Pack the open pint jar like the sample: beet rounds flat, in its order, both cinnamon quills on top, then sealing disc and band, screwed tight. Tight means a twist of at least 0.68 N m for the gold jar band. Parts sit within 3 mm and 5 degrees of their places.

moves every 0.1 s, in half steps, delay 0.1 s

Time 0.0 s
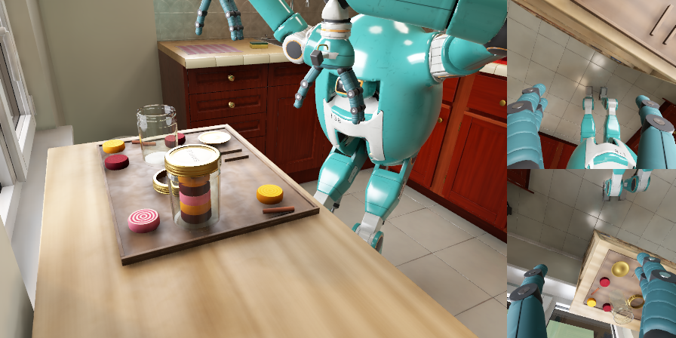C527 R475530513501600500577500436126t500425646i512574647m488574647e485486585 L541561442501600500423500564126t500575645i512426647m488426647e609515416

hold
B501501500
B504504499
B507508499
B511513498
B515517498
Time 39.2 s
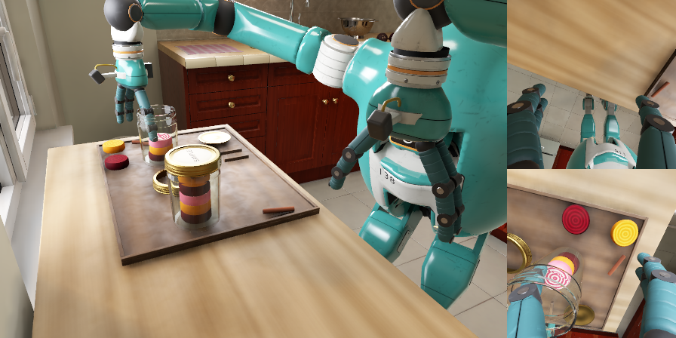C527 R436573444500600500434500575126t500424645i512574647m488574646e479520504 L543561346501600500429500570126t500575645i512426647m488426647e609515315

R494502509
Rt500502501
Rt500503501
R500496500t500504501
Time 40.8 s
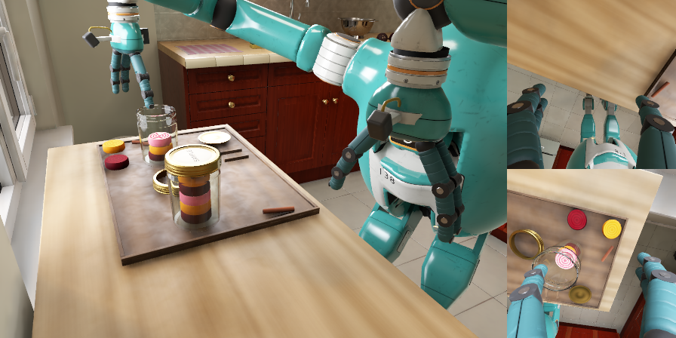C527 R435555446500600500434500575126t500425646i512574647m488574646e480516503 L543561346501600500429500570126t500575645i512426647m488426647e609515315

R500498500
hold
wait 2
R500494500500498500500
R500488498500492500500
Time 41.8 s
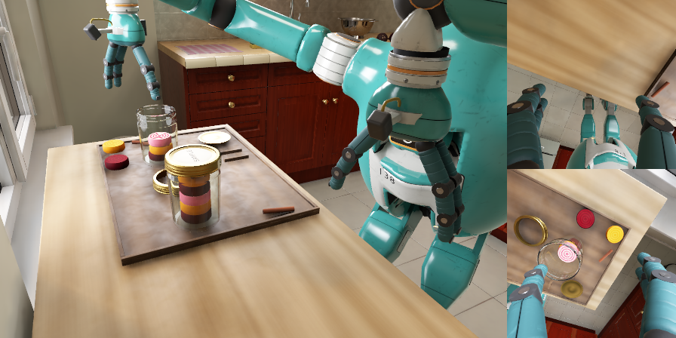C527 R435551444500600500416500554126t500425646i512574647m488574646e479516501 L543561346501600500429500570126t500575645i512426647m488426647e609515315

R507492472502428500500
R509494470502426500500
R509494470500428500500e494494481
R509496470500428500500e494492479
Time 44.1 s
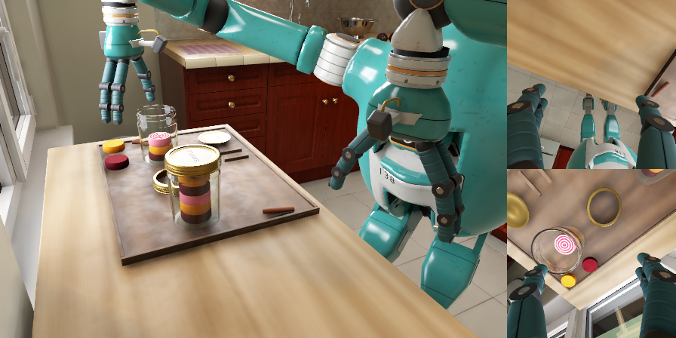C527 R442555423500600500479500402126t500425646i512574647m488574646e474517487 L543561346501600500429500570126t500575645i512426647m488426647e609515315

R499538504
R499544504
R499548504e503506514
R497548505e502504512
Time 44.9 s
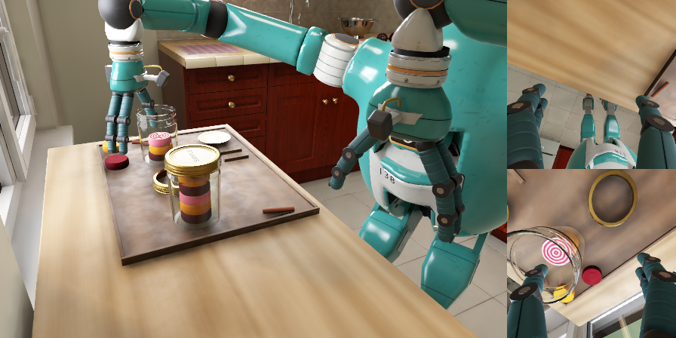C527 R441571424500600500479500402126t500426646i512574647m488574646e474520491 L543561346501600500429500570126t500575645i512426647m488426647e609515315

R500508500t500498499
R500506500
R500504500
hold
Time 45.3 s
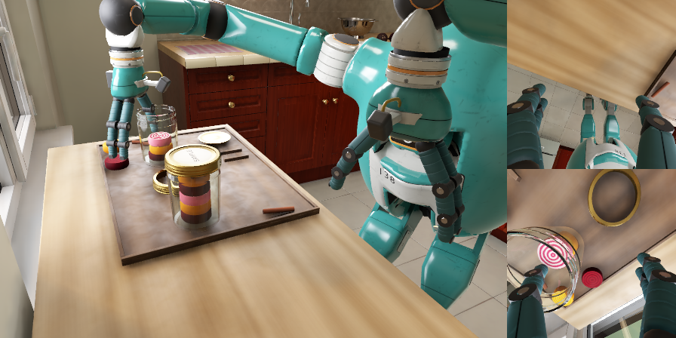C527 R441573425500600500479500402126t500426646i512574647m488574646e474521491 L543561346501600500429500570126t500575645i512426647m488426647e609515315

R501500496
R504500491t500498499
hold
hold
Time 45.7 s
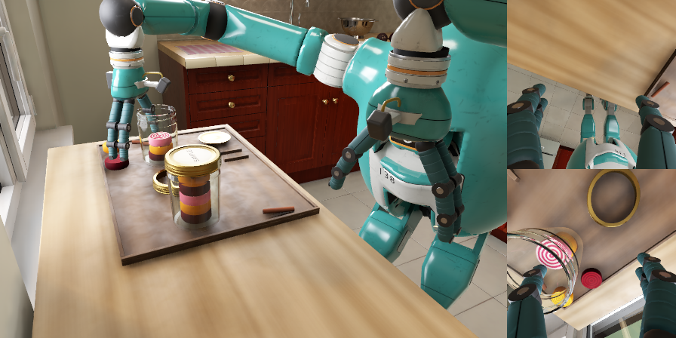C527 R442573424500600500479500402126t500424645i512574647m488574646e474521491 L543561346501600500429500570126t500575645i512426647m488426647e609515315

R500492498
R500486498500502500500t500501501
R494486499500514500500
R486492501500530500500t500502501
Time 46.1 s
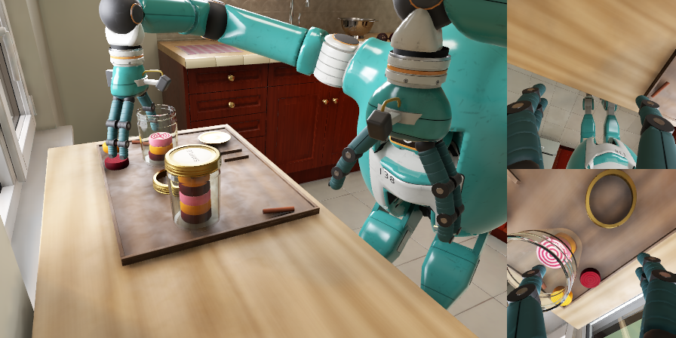C527 R442572423500600500479500402126t500423645i512574647m488574646e474521490 L543561346501600500429500570126t500575645i512426647m488426647e609515315

R478496504500548500500
R475500507500562500500t500501500
R476500511500568500500
R478500514500570502500
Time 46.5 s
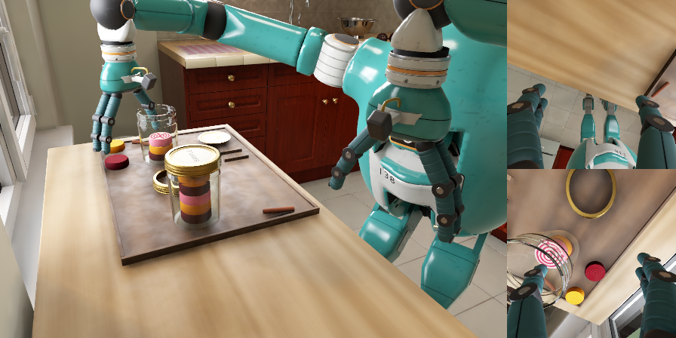C527 R438571424500600500447500415126t500425646i512574647m488574646e473521489 L543561346501600500429500570126t500575645i512426647m488426647e609515315

R483500517500570502500e503496508
R488500523498572500500e507490515
R495500525498570500500
R499500527500564500500
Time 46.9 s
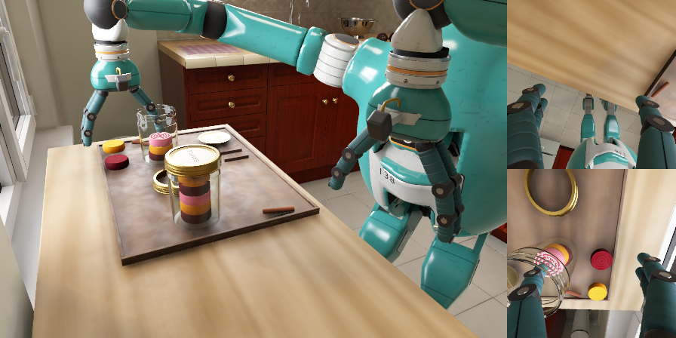C527 R434571428500600500411500455126t500425645i512574647m488574646e474520490 L543561346501600500429500570126t500575645i512426647m488426647e609515315

R500504524500556500500
R502506522500546500500
R502506512500526500500
R501502504
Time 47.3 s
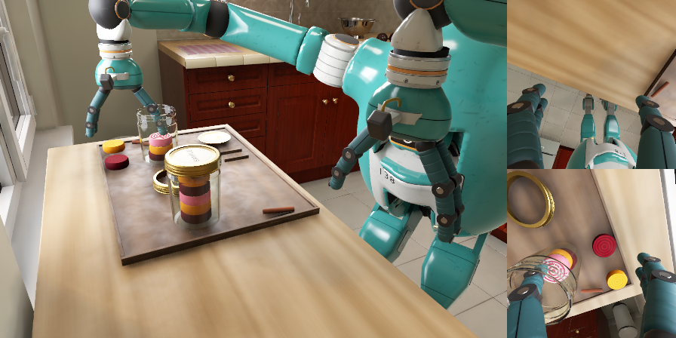C527 R434571433500600500400500496126t500425645i512574647m488574646e475520495 L543561346501600500429500570126t500575645i512426647m488426647e609515315

hold
R500500500500500500500
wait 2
R501504504
R502508510
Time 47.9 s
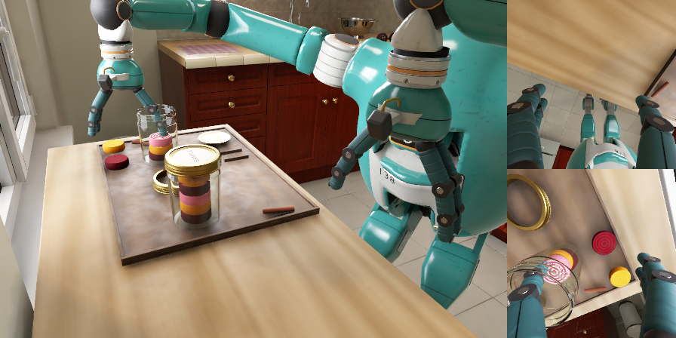C527 R434572433500600500400500500126t500425645i512574647m488574646e476520495 L543561346501600500429500570126t500575645i512426647m488426647e609515315

R501508508
R501506504
R500504500
hold
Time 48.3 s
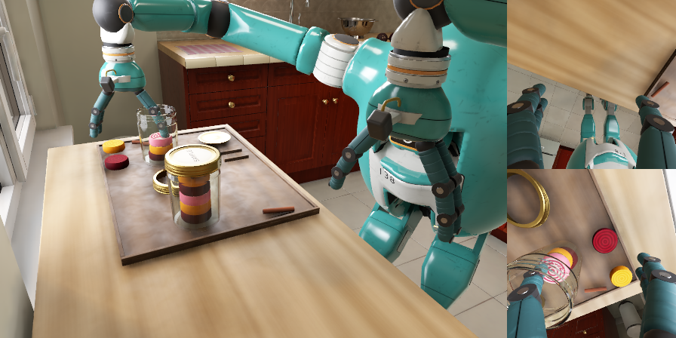C527 R434573435500600500400500500126t500425645i512574647m488574646e476520497 L543561346501600500429500570126t500575645i512426647m488426647e609515315

R498502500
hold
hold
R498500502t500501501
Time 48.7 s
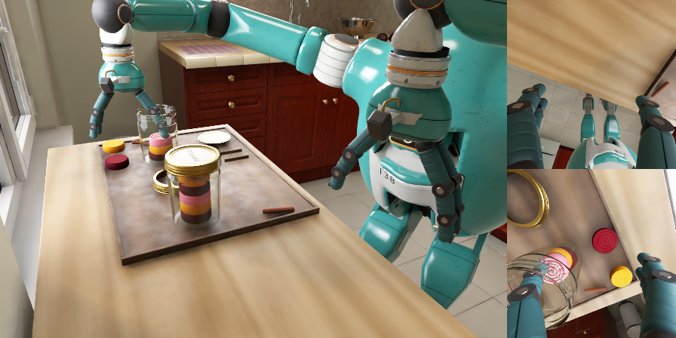C527 R434573435500600500400500500126t500424645i512574647m488574646e476520496 L543561346501600500429500570126t500575645i512426647m488426647e609515315

R496500503
hold
R498502500t500502501
R498502500
hold
R498502500t500503501
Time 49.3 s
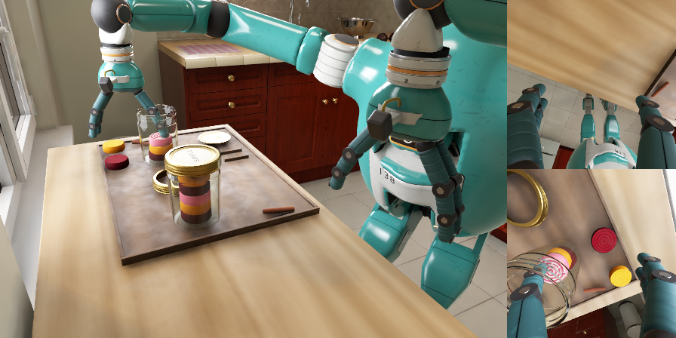C527 R433573435501600500400501500126t500424645i512574647m488574646e476520496 L543561346501600500429500570126t500575645i512426647m488426647e609515315

hold
hold
hold
Rt500503501
Rt500504501
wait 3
R498500500t500503502
R496500501
R496502501
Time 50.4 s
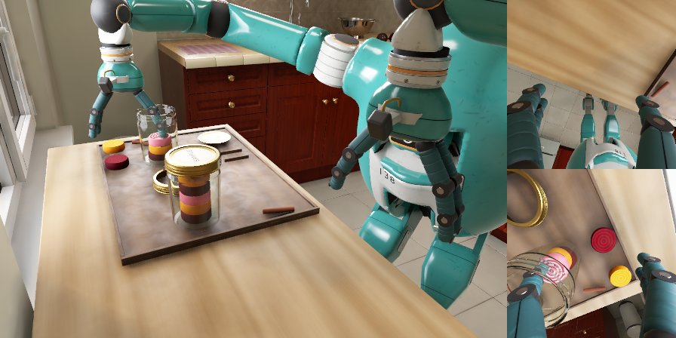C527 R433573435501600500400501500126t500425645i512574647m488574646e476520496 L543561346501600500429500570126t500575645i512426647m488426647e609515315

hold
R498502500
R498502500
R498502500
hold
R496502501t500503501
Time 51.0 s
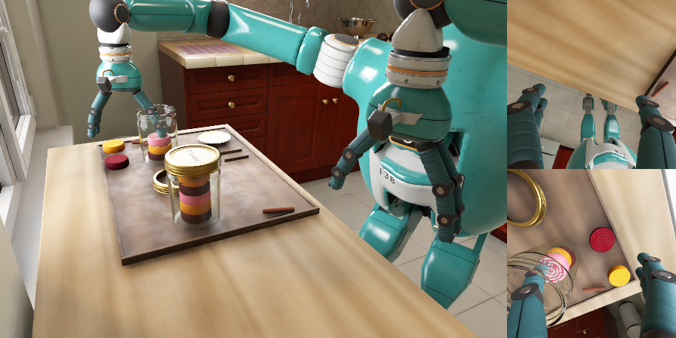C527 R432573435501600500400501500126t500425646i512574647m488574646e476520496 L543561346501600500429500570126t500575645i512426647m488426647e609515315

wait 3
Rt500503500
hold
hold
Rt500502501
R498502500
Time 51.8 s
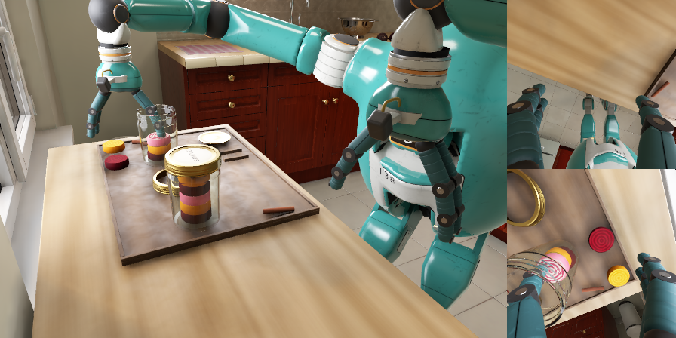C527 R432573435500600500400500500126t500425645i512574647m488574646e476520496 L543561346501600500429500570126t500575645i512426647m488426647e609515315

hold
Rt500502501
hold
hold
hold
Rt500501501
R498502500
hold
Rt500502501
hold
hold
hold
hold
R498502500
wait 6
R498502500
hold
hold
hold
R498502502
hold
hold
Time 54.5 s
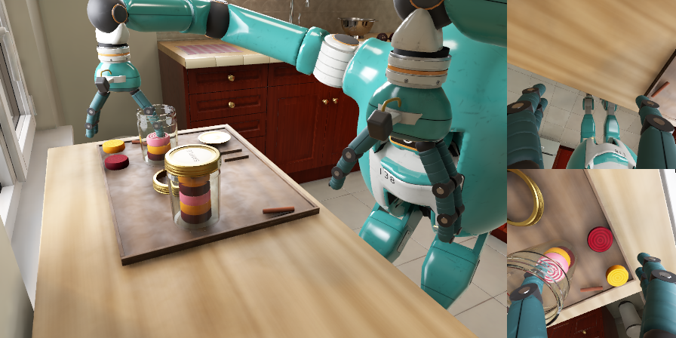C527 R431573436501600500400501500126t500425646i512574647m488574646e475521496 L543561346501600500429500570126t500575645i512426647m488426647e609515315

Rt500503501
R498502500
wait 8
R498494500
R498486498500498502500
R498488488500482502500t500501500
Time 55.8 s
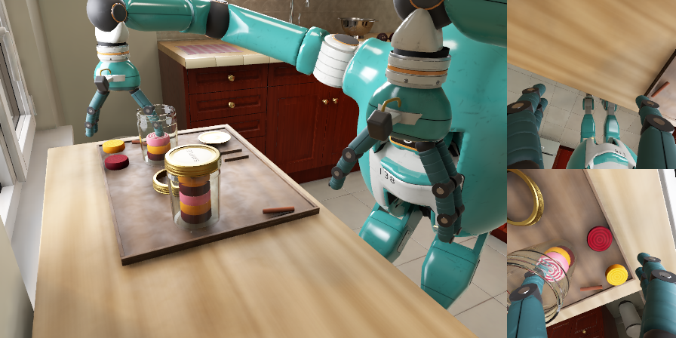C527 R431572436501600500400501500126t500426646i512574647m488574646e475520496 L543561346501600500429500570126t500575645i512426647m488426647e609515315

R500494478500462500500t500499499
R500498469500446500500t500498499
R504500465500436500500
R508500464500428500500e493496473
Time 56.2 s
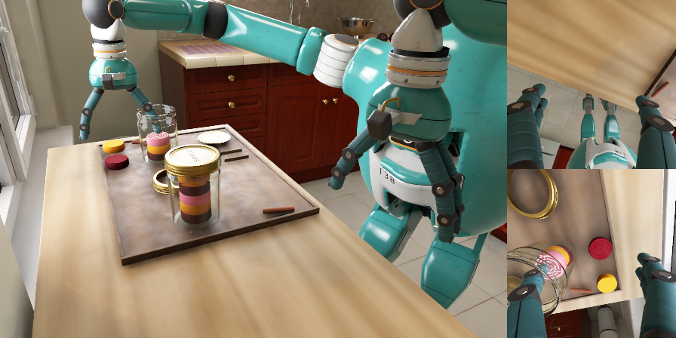C527 R431571430500600500405500468126t500426646i512574647m488574646e474521492 L543561346501600500429500570126t500575645i512426647m488426647e609515315

R512500465500426500500
R519500470500426500500
R524502473502426500500
R525502479500428500500
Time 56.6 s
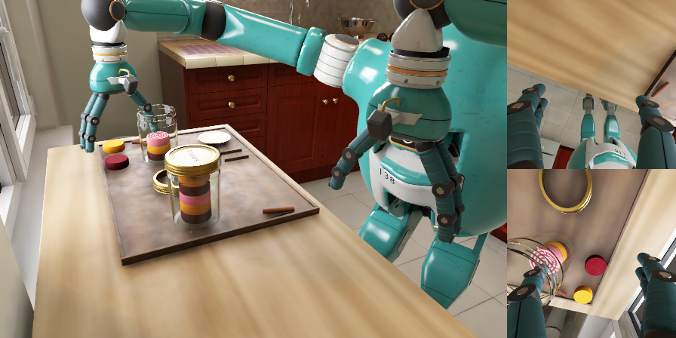C527 R435571423500600500437500423126t500425645i512574647m488574646e473521487 L543561346501600500429500570126t500575645i512426647m488426647e609515315

R526504485500436500500
R521502492500452500500
R516502497500466500500
R508504499500482500500
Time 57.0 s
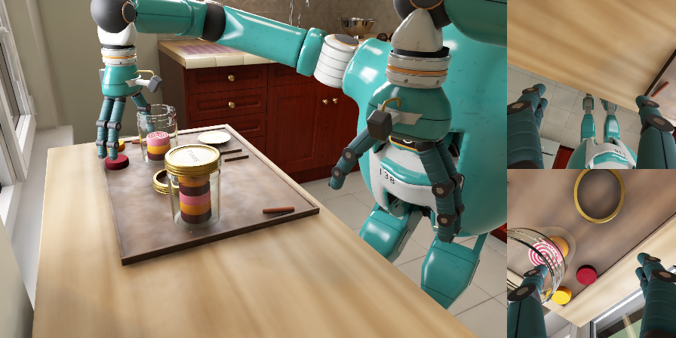C527 R439572421500600500475500403126t500425645i512574647m488574646e473521487 L543561346501600500429500570126t500575645i512426647m488426647e609515315

R502506500
R500508500
R500508500
hold
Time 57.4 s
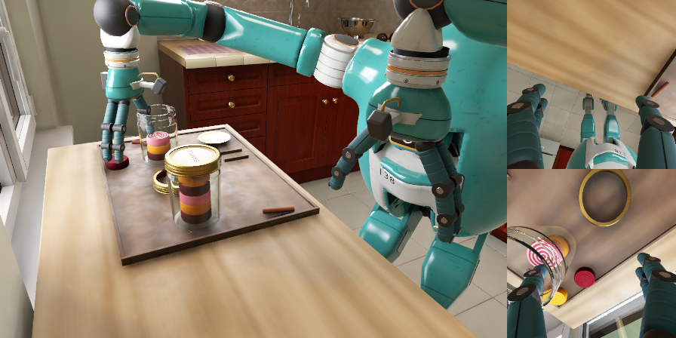C527 R440573421500600500480500402126t500425645i512574647m488574646e473522487 L543561346501600500429500570126t500575645i512426647m488426647e609515315

hold
R502502500
R504502499
R504502499
R504502499
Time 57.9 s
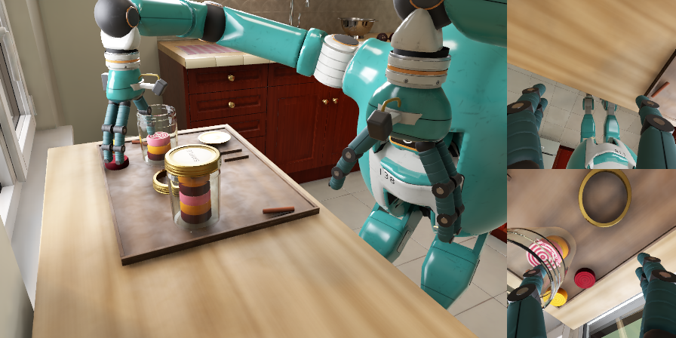C527 R441573420500600501480501402126t500425645i512574647m488574646e473522487 L543561346501600500429500570126t500575645i512426647m488426647e609515315

Rt500500501
R502500500
R500494500
R500490500
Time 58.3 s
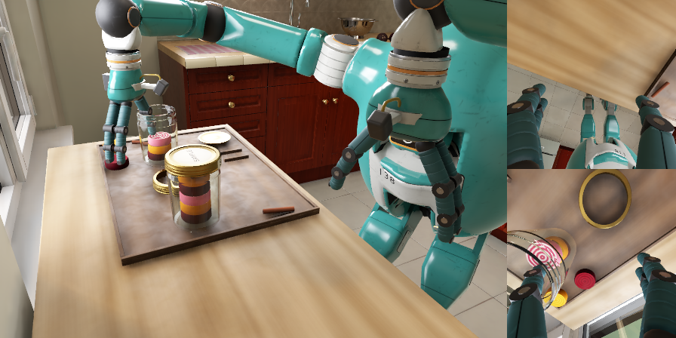C527 R441573420500600501480501402126t500424646i512574647m488574646e473522488 L543561346501600500429500570126t500575645i512426647m488426647e609515315

R498492500t500501500
hold
hold
hold
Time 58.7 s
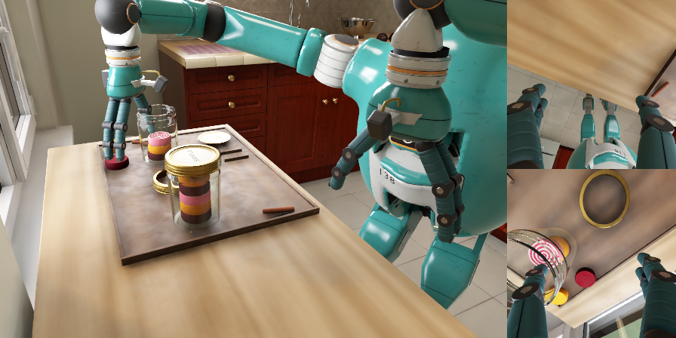C527 R441572420500600500480500402126t500425646i512574647m488574646e473522488 L543561346501600500429500570126t500575645i512426647m488426647e609515315

R500504500
R500506500
R500508500
R500506498
R500506498
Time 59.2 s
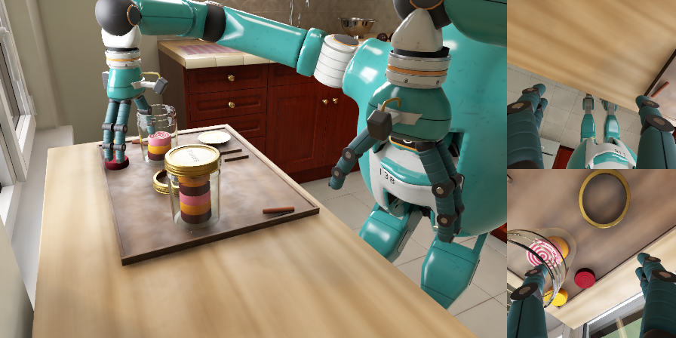C527 R441573420500600500480500402126t500425646i512574647m488574646e473522488 L543561346501600500429500570126t500575645i512426647m488426647e609515315

hold
R500504500
hold
Rt500501500
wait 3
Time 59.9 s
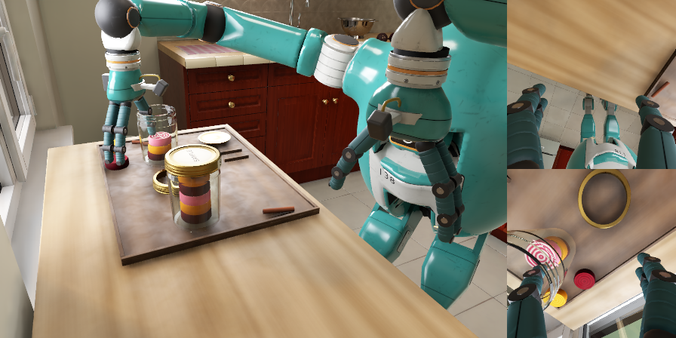C527 R441573420500600501480501402126t500424645i512574647m488574646e473522487 L543561346501600500429500570126t500575645i512426647m488426647e609515315

hold
hold
Rt500502501
R500504500
hold
hold
R502502498t500503501
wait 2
R502502498t500503502
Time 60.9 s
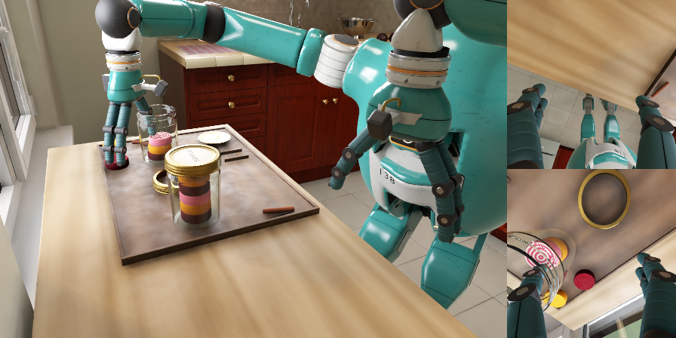C527 R441574420500600501480501402126t500424645i512574647m488574646e473522487 L543561346501600500429500570126t500575645i512426647m488426647e609515315

hold
R502502498
hold
R502504500t500504501
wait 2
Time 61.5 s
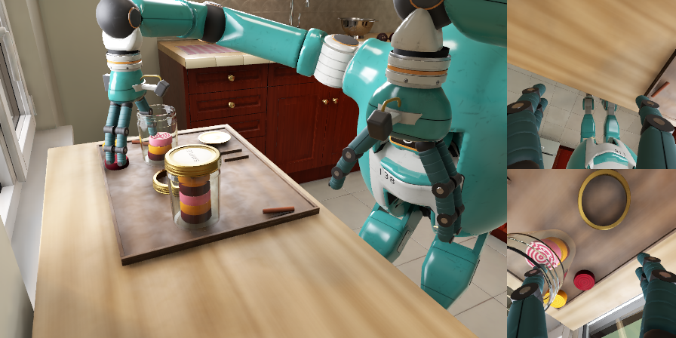C527 R442574420500600501480501402126t500424645i512574647m488574646e473522487 L543561346501600500429500570126t500575645i512426647m488426647e609515315

R502504498
hold
R502502498
R504502497t500504502
Re503492504
hold
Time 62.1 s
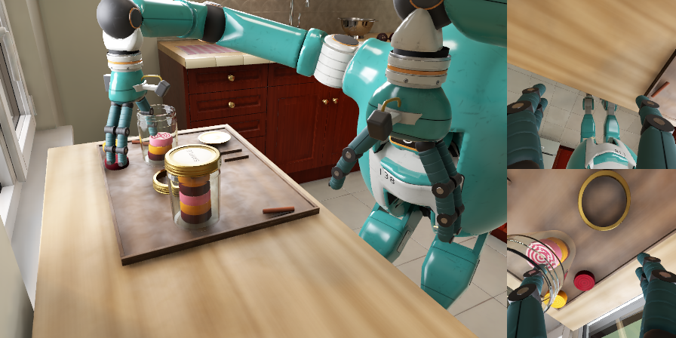C527 R442574420500600501480501402126t500425645i512574647m488574646e473522487 L543561346501600500429500570126t500575645i512426647m488426647e609515315

R502502498
hold
R500504498
Rt500503501
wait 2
R502504498
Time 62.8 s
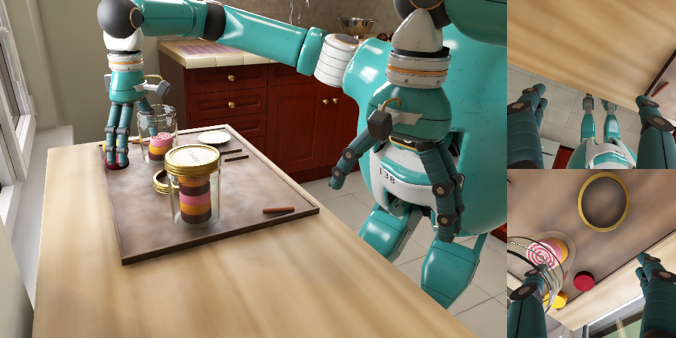C527 R442574419500600501480501402126t500425646i512574647m488574646e473521487 L543561346501600500429500570126t500575645i512426647m488426647e609515315

hold
R504502497
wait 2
R502504500
hold
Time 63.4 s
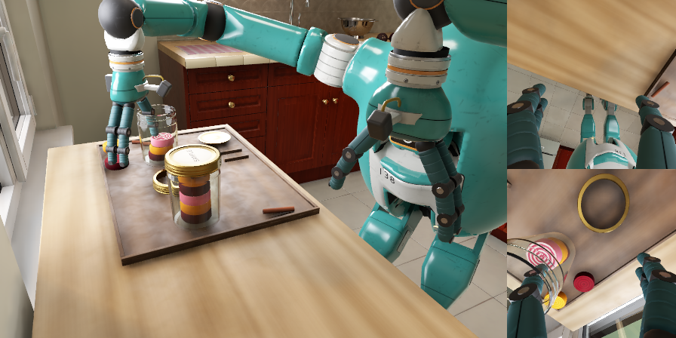C527 R443573419500600501480501402126t500425646i512574647m488574646e473521487 L543561346501600500429500570126t500575645i512426647m488426647e609515315

hold
hold
R500494500t500502501
R496486503498504500500
R487486508498524500500
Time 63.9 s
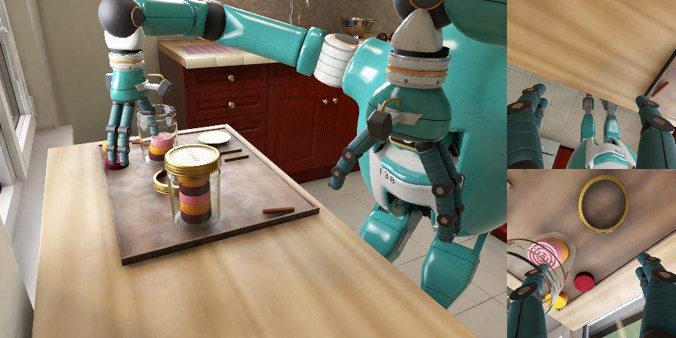C527 R443573419500600501480501402126t500427646i512574647m488574646e473521487 L543561346501600500429500570126t500575645i512426647m488426647e609515315

R477490518498546500500t500499499
R473496529498558500500t500498499
R472500538498564500500
R475500543500566500500
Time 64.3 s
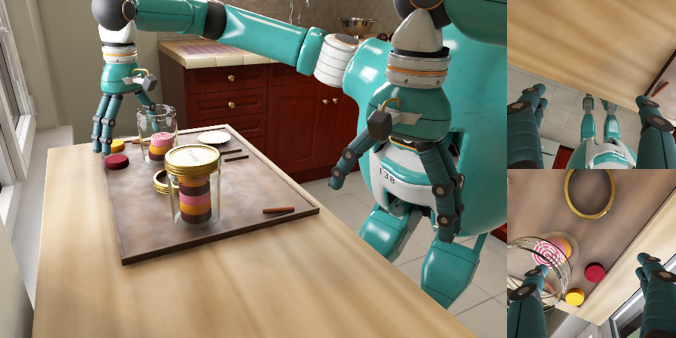C527 R438571424500600500447500415126t500426646i512574647m488574646e473521489 L543561346501600500429500570126t500575645i512426647m488426647e609515315

R480500546500564500500
R485504539500552500500
R491506528500536500500
R497508517500520500500
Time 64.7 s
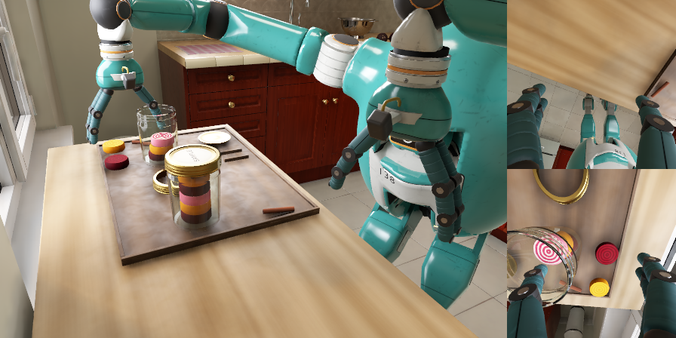C527 R434571433500600500416500445126t500425646i512574647m488574646e475521494 L543561346501600500429500570126t500575645i512426647m488426647e609515315

R499510506
R500510502
hold
R500502500
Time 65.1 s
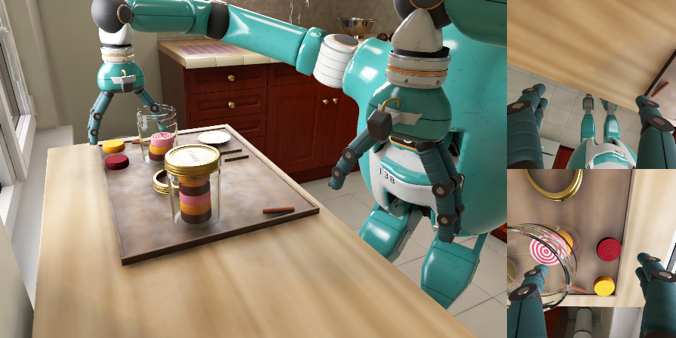C527 R434573434500600500413500450126t500425646i512574647m488574646e475521496 L543561346501600500429500570126t500575645i512426647m488426647e609515315

Rt500499500
R499502496
R497502492
R497500492
R499498496
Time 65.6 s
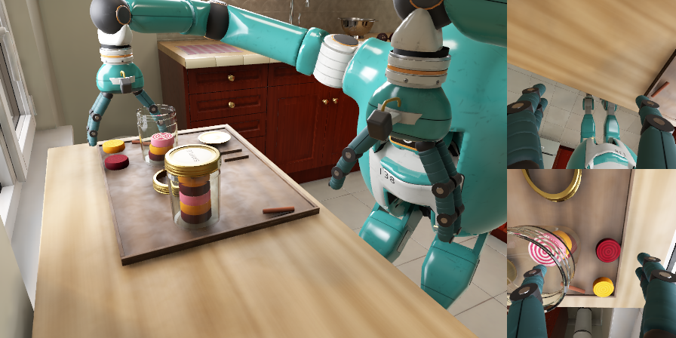C527 R433573434500600500413500450126t500424645i512574647m488574646e475521495 L543561346501600500429500570126t500575645i512426647m488426647e609515315

R500492500
R500486500500502502500t500501500
R498488502500518500500
R497494505500534500500e502492500
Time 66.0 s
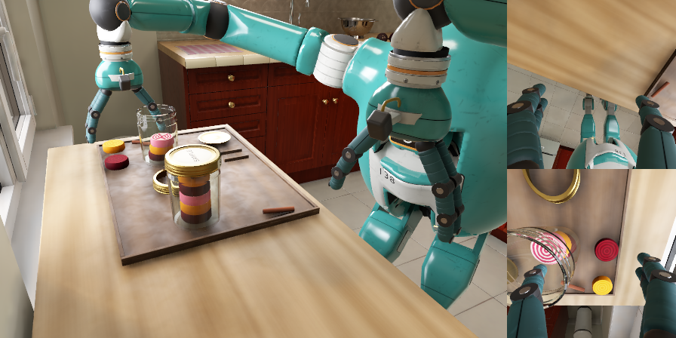C527 R433571433500600500412500452126t500425646i512574647m488574646e475521495 L543561346501600500429500570126t500575645i512426647m488426647e609515315

R498498502500546500500
R502498502500552500500
R504504501500548500500
R505506503500540500500
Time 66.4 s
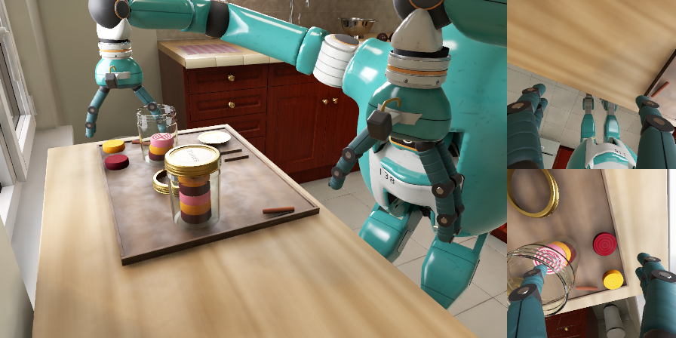C527 R433571434500600500401500485126t500425645i512574647m488574646e475520495 L543561346501600500429500570126t500575645i512426647m488426647e609515315

R502504502500524500500
hold
R500500500
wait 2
R500502500
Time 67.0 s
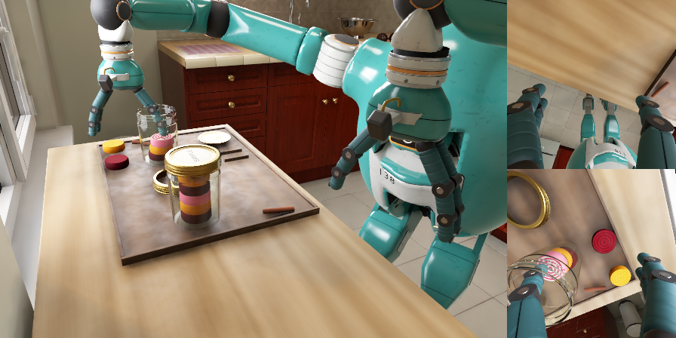C527 R434572434500600500400500500126t500425645i512574647m488574646e476520496 L543561346501600500429500570126t500575645i512426647m488426647e609515315

R500506500
R500508500
R500506500
hold
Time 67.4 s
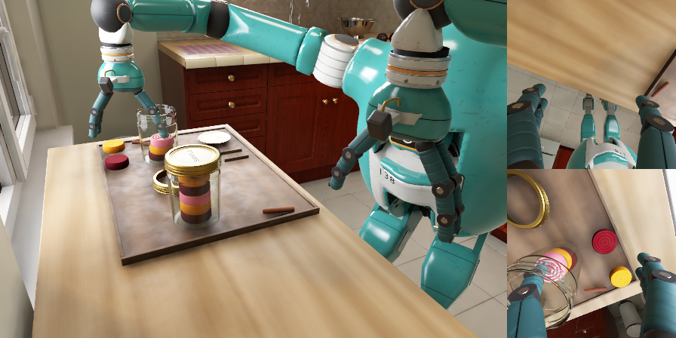C527 R434573434500600500400500500126t500425645i512574647m488574646e476520496 L543561346501600500429500570126t500575645i512426647m488426647e609515315

R500502500
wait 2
R498500500
Rt500501501
R498502500
hold
R498500500
R498500500
Rt500502500
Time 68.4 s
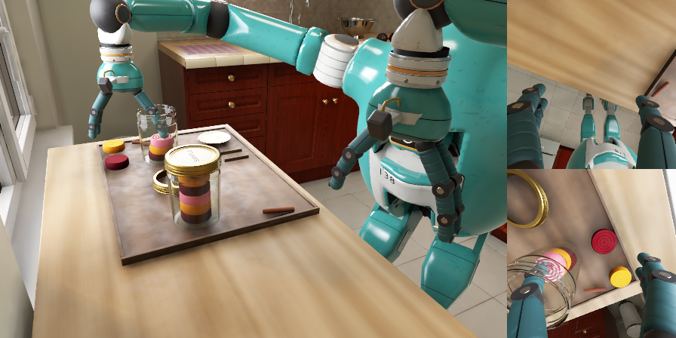C527 R433573434501600500400501500126t500424645i512574647m488574646e475521496 L543561346501600500429500570126t500575645i512426647m488426647e609515315

R498502502
hold
Rt500502501
R498500500
hold
R498500500
hold
R498502500t500502501
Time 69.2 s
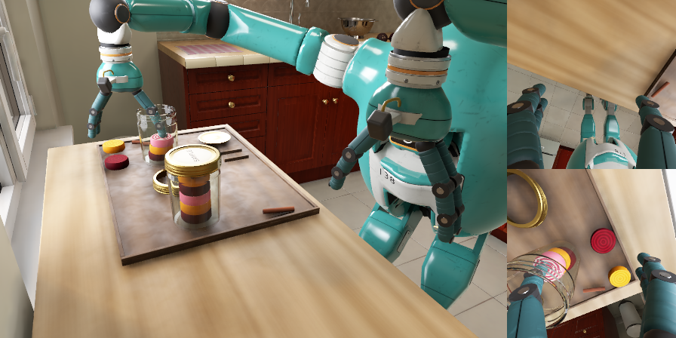C527 R433573435501600500400501500126t500425645i512574647m488574646e475521496 L543561346501600500429500570126t500575645i512426647m488426647e609515315

R498502500
hold
R498502502t500503501
hold
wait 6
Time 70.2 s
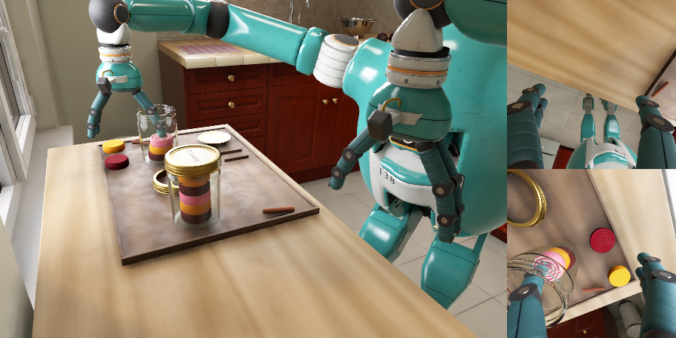C527 R432573435501600500400501500126t500425645i512574647m488574646e475521496 L543561346501600500429500570126t500575645i512426647m488426647e609515315

R498502500
hold
hold
hold
hold
hold
R498502500
hold
hold
hold
hold
R498502500
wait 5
R498502500
hold
hold
hold
hold
R498502500
hold
hold
hold
hold
Rt500503502
R498502502
hold
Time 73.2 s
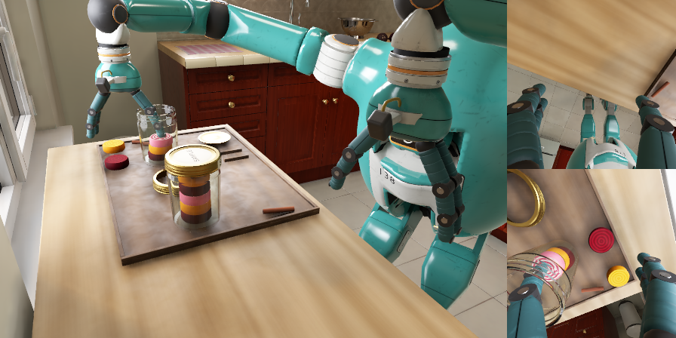C527 R432573435501600500400501500126t500424645i512574647m488574646e475521495 L543561346501600500429500570126t500575645i512426647m488426647e609515315

Rt500504501
hold
hold
R498504500t500503501
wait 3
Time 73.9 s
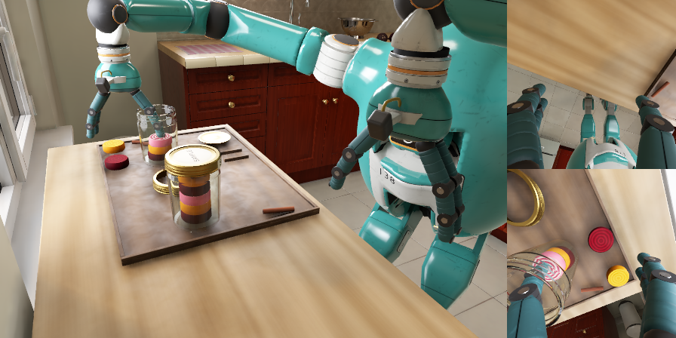C527 R432573435501600500400501500126t500425646i512574647m488574646e475521495 L543561346501600500429500570126t500575645i512426647m488426647e609515315

hold
hold
Rt500502501
hold
hold
hold
hold
hold
hold
R498502500
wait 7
R498502502
hold
hold
hold
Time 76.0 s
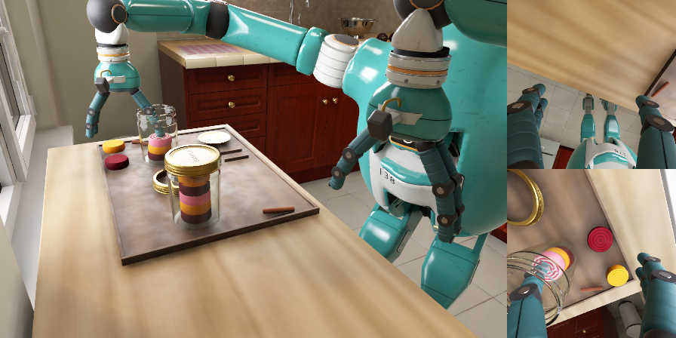C527 R431573436501600500400501500126t500425646i512574647m488574646e475521495 L543561346501600500429500570126t500575645i512426647m488426647e609515315

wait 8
Rt500503500
hold
hold
hold
Rt500502501
Rt500502502
hold
hold
